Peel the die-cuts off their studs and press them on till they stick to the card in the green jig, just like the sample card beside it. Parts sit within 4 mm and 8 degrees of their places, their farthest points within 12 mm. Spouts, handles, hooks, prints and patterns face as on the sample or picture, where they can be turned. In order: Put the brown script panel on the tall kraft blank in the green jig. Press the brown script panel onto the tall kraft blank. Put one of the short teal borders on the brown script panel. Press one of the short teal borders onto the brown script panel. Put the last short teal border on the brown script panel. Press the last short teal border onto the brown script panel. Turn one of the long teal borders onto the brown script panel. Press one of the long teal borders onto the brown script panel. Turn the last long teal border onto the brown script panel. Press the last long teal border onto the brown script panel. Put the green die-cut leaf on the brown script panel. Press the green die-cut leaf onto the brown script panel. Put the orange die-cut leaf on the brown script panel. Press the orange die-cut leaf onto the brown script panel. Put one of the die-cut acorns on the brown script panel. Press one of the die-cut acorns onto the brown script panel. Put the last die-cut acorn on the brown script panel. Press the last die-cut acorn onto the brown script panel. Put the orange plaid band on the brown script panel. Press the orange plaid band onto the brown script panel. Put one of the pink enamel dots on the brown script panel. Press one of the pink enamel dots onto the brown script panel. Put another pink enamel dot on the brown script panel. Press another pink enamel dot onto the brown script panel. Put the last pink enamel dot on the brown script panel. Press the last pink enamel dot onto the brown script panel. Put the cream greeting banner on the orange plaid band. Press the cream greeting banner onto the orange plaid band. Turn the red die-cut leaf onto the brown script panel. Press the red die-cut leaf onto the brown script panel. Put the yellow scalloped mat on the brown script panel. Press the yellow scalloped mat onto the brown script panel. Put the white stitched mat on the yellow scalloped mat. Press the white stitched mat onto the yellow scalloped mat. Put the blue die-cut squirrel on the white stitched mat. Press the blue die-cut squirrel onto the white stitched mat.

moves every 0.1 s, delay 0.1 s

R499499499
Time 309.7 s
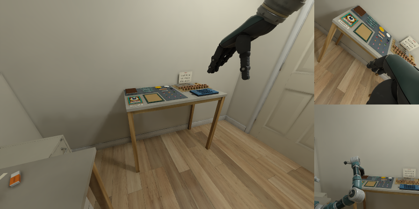C526 R552517330500600500466501594096t515488623i521606624m504606625r487607622l472604602e602520259 E479526

R499498499
R499496498e501498500
R499492498e502494500
R499487498e502490501
R499484499e501486501
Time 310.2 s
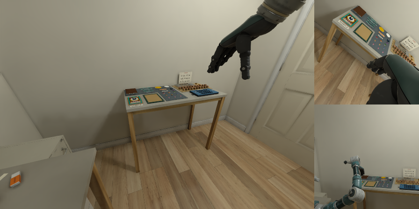C526 R552517330500600499466501594096t515488623i521606624m504606625r487607622l472604602e602520259 E479526

R500480499e501483500
R500476499e500479500
R499473498e499477500
R499474499e499478500
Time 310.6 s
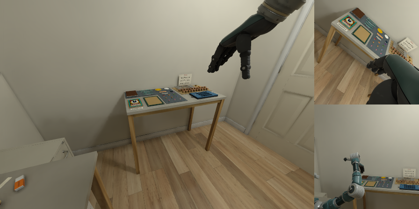C526 R552516330500600499466501594096t515488623i521606624m504606625r487607622l472604602e602519259 E479526

R499477499e500480500
R499479499e501481501
R499479498e502481501
R499477498e502480501
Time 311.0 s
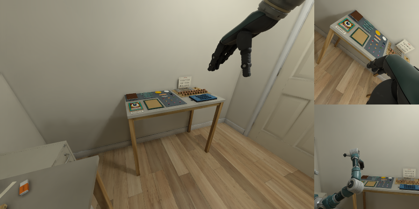C526 R552515330500600499466501594096t515488623i521606624m504606625r487607622l472604602e601518259 E479526

R499477499e502479500
R499476499e501479500
R499478499e501480500
R499478498e502481501
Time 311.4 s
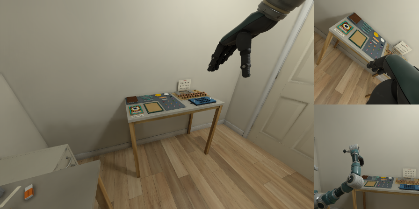C526 R552515330500600499466501594096t515488623i521606624m504606625r487607622l472604602e601519259 E479526

R499477498e502480501
R500475498e501478500
R500477499e501479500
R499478499e501480500
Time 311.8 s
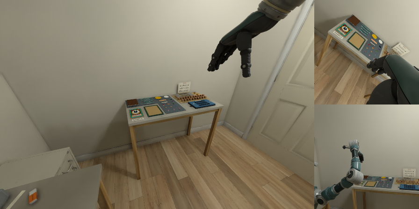C526 R552515330500600499466501594096t515488623i521606624m504606625r487607622l472604602e601517259 E479526

R499479499e502481501
R499477499e501479501
R499477498e502479501
R499476498e501478500
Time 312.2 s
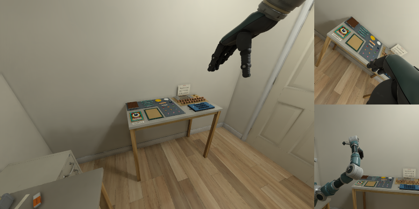C526 R552515330500600499466501594096t515488623i521606624m504606625r487607622l472604602e601519259 E479526

R499475498e501478500
R499474499e500478500
R499477498e501480501
R499480498e502482501
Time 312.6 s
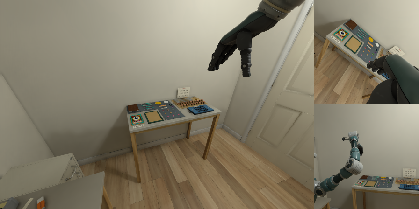C526 R552515330500600499466501594096t515488623i521606624m504606625r487607622l472604602e601518259 E479526

R499479498e502481501
R499478499e502480501
R499476499e501479500
R499478498e501480500
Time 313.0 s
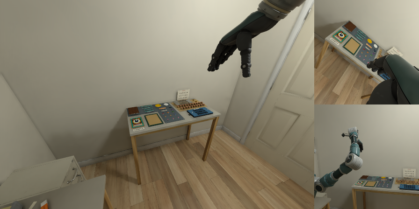C526 R552515330500600499466501594096t515488623i521606624m504606625r487607622l472604602e601517259 E479526

R499477498e501480500
R499477498e501480501
R499477499e501480501
R499478499e502481501
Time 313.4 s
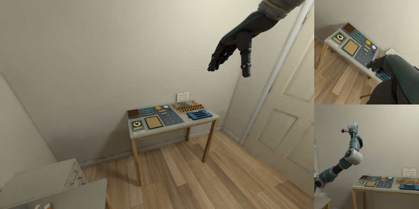C526 R552515330500600499466501594096t515488623i521606624m504606625r487607622l472604602e601518259 E479526

R499479498e502481500
R499481498e503483500
R499484498e504485501
R499488498e504490501
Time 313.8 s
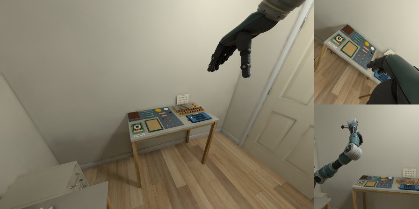C526 R552516330500600499466501594096t515488623i521606624m504606625r487607622l472604602e601518259 E479526

R499493498e502494501
hold
R499498499
hold
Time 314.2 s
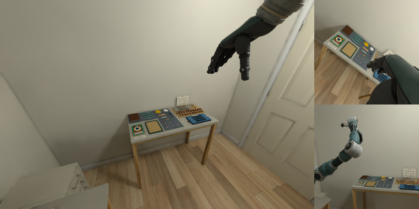C526 R552517330500600499466501594096t515488623i521606624m504606625r487607622l472604602e602520259 E479526

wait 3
R501501499
R504505500500500499500
R509511502
R513517503499499498500
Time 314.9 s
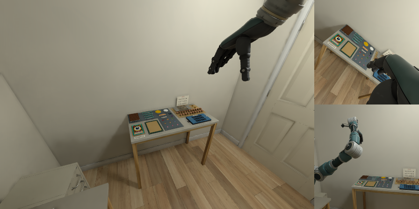C526 R553518331501600499466501594096t515488623i521606624m504606625r487607622l472604602e602521259 E479526

R518525505498498497500
R520531507498498497500
R521538508497497496500
R519544509497496495500
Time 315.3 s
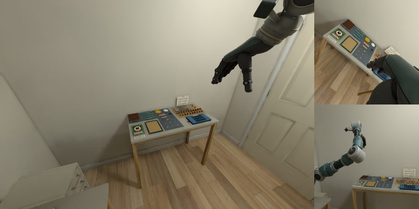C526 R561529333504600497464504593096t515488623i521606624m504606625r487607622l472604602e607529261 E479526

R517550509497494495500
R513555509497493495500
R507560509496491494500
R499562509496488493500
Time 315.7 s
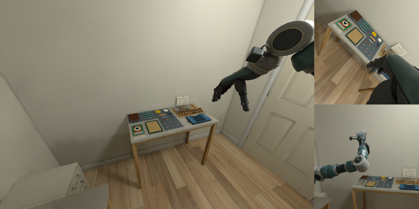C526 R568550337511599493456511589096t515488623i521606624m504606625r487607622l472604602e611545265 E479526

R491563508497486493500
R482562508499484494500e493560523
R475562509498482496500e486563526
R468561513497481500500e480561527
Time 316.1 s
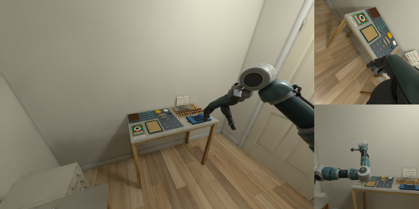C526 R564575341521598493441518578096t515488623i521606624m504606625r487607622l472604602e611566272 E479526

R463562514495481504500e475560524
R458562512495481506500e471559520
R453560507496480506500e467556517
R447557502497480506500e464552515
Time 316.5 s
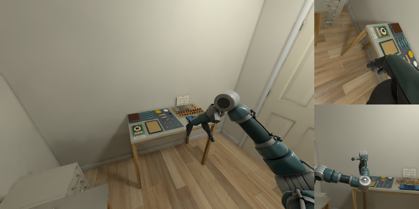C526 R550601346518598492421519559096t515488623i521606624m504606625r487607622l472604602e602590282 E479526

R442551499498479506500e461548513
R440546496498480506500e459543512
R439540493499480505500e458539509
R439534489500481505500e458535506
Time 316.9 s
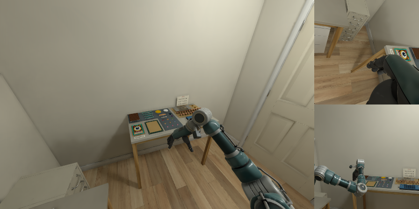C526 R527621347512599492407514533096t515488623i521606624m504606625r487607622l472604602e587610289 E479526

R441528487501482506500e459530504
R444523485502483506500e462526502
R449518485502484505500e464521501
R454514485502486504500e467517500
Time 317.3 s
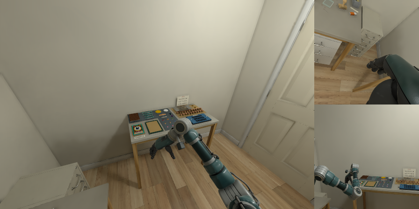C526 R506631343507600496401507512096t515488623i521606624m504606625r487607622l472604602e571622291 E479526

R460511486502489504500e472514500
R467507487502491504500e477511499
R474504489501493503500e482508499
R482502492501495502500e487504500
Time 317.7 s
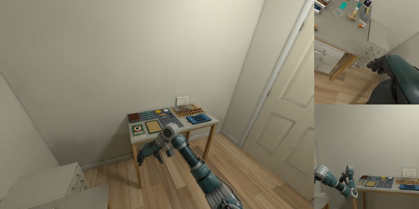C526 R489636338501600499400501494096t515488623i521606624m504606625r487607622l472604602e559628291 E479526

R490502495501497501500
R496500497
hold
hold
hold
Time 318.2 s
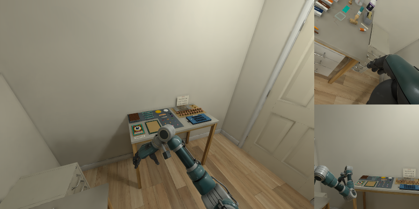C526 R485637337500600500401500490096t515488623i521606624m504606625r487607622l472604602e555630291 E479526

hold
hold
R499499498
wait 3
E498510
E493535
E486569
E480599
E478613
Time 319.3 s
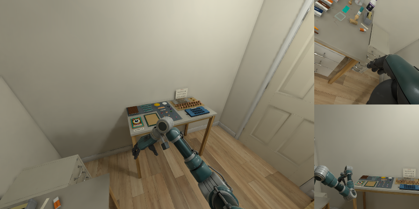C532 R482634337500600500401500488096t515488623i521606624m504606625r487607622l472604602e554627293 E478532

E479606
E485578
hold
hold
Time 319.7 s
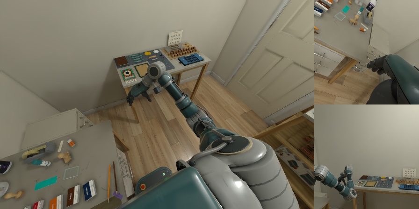C555 R473624339500600500402500480096t515488623i521606624m504606625r487607622l472604602e548617301 E474554

hold
hold
hold
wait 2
B501499500
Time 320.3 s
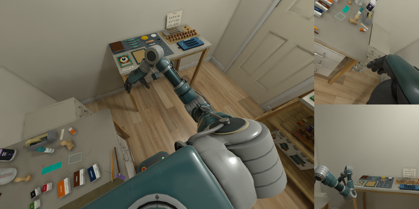C561 R471622340500600500403500478096t515488623i521606624m504606625r487607622l472604602e547615304 E472560

B505497501
B510495502
B515492503
B520489504
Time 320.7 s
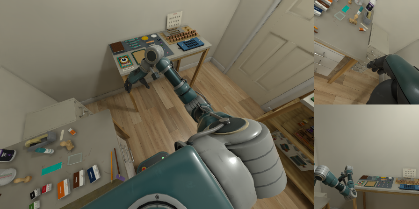C561 R471622340500600500403500478096t515488623i521606624m504606625r487607622l472604602e547615303 E472560

B525485506
B530483507
B534480507
B538479507
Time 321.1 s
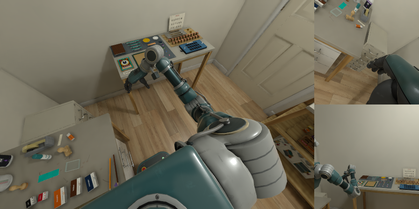C561 R471622340500600500403500478096t515488623i521606624m504606625r487607622l472604602e547615304 E472560

B542476509
B546475510
B549472511
B552471511
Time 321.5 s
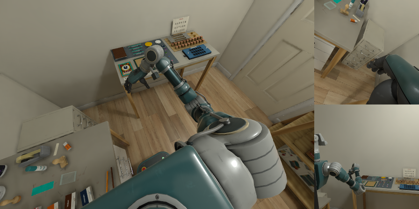C561 R471622340500600500403500478096t515488623i521606624m504606625r487607622l472604602e547615304 E472560

B555469511
B557468512
B559467512
B560467513
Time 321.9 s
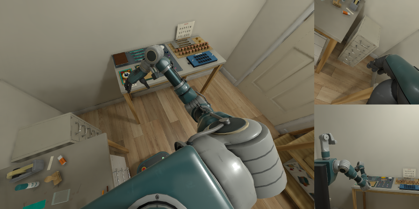C561 R471622340500600500403500478096t515488623i521606624m504606625r487607622l472604602e547615304 E472560

B561466513
B562466513
B562466513
B562466513
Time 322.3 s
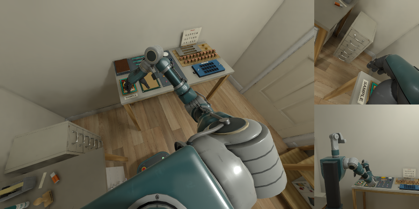C561 R471622340500600500403500478096t515488623i521606624m504606625r487607622l472604602e547615300 E472560

B560466513
B559467512
B557468512
B556469512
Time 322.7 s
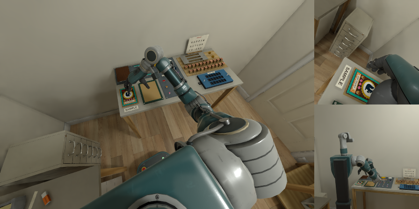C561 R471622339500600500403500478096t515488623i521606624m504606625r487607622l472604602e547615300 E472560

B554470511
B551472510
B547473510
B543475510
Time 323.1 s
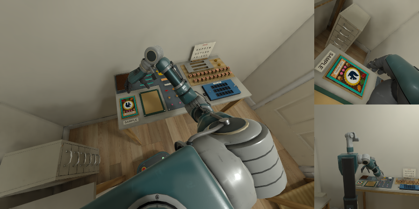C561 R471622339500600500403500478096t515488623i521606624m504606625r487607622l472604602e547615300 E472560

B540477509
B536480507
B532483506
B527485505
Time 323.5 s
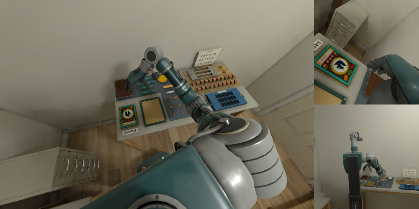C561 R471622339500600500403500478096t515488623i521606624m504606625r487607622l472604602e547615301 E472560

B522487505
B517490504
B512493503
B507496501
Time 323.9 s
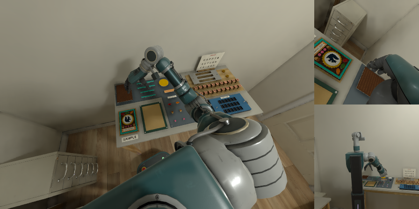C561 R471622339500600500403500478096t515488623i521606624m504606625r487607622l472604602e547615303 E472560

hold
hold
hold
hold
